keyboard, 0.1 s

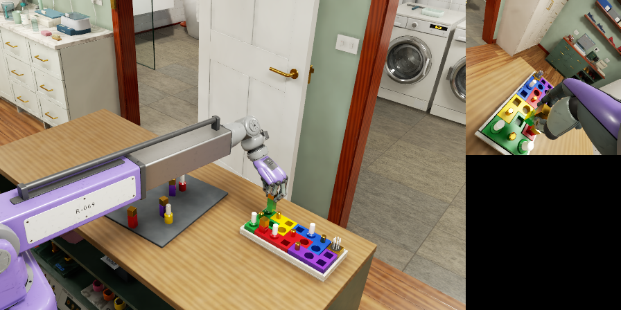R 166 829 1137, -1 100 1, 79 1 -61, 17, tips 15 32 122, 23 65 123, 7 63 123, -8 29 64, -17 30 56. Base. Camera 982, 3 52 86, 100 -5 0

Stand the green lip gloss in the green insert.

> d2 x15
